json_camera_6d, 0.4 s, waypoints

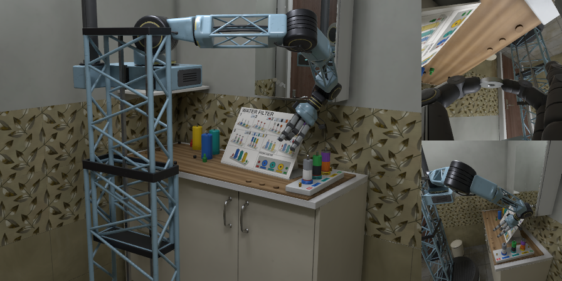R 313 -10 2146, -64 76 14, 0 17 -99, 32, tips 0 -29 158, 30 100 175, 0 26 160, -30 94 176. Base. Camera 1493, 0 -98 -20
{"arm": {"position": [0.313, -0.010, 2.146], "rotation": [0.771, 0.628, 0.106, -0.005, 0.172, -0.985], "gripper": 0.032, "thumb": [0.000, -0.029, 0.158], "index": [0.030, 0.100, 0.175], "middle": [0.000, 0.026, 0.160], "ring": [-0.030, 0.094, 0.176]}, "base": [0.000, 0.000, 0.000]}

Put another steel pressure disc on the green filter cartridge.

{"arm": {"position": [0.406, 0.005, 2.112], "rotation": [0.767, 0.613, 0.187, 0.119, 0.151, -0.981], "gripper": 0.018, "thumb": [0.000, -0.020, 0.154], "index": [0.030, 0.100, 0.175], "middle": [0.000, 0.012, 0.154], "ring": [-0.030, 0.095, 0.176]}, "base": [0.000, 0.000, 0.000]}
